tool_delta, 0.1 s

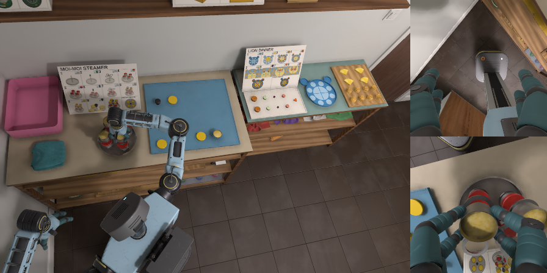R -257 1441 669, 0 100 0, -100 0 1, 33, tips 19 -25 130, 19 25 130, -19 25 131, -19 -25 131. L -426 1259 159, 0 100 0, 56 0 83, 112, tips 19 66 131, 19 -66 131, -19 -66 131, -19 66 131. Base. Camera 1607, 12 89 43, 99 -14 0

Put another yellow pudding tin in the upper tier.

R500501502500500500485t500513496i500479493m500477492r500522493 L500500500 B500500500
